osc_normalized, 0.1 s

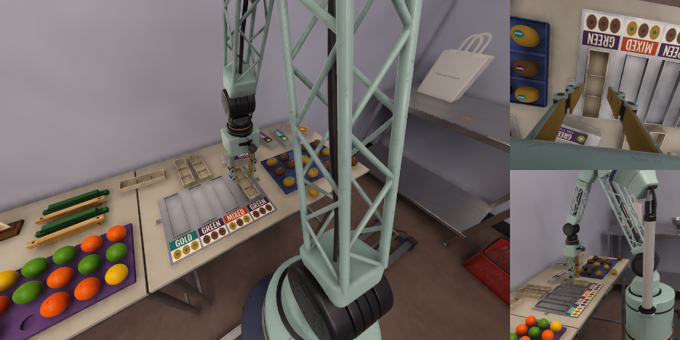R 521 -41 925, 0 0 -100, 0 100 0, 66. Base. Head -30 46. Camera 49 170 1493, 60 -35 -72, -50 -87 0

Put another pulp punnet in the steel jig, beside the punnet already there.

[0.100, 0.069, 0.055, -0.006, 0.000, 0.007, 0.25, 0.000, 0.000, 0.000, 0.000, 0.000]
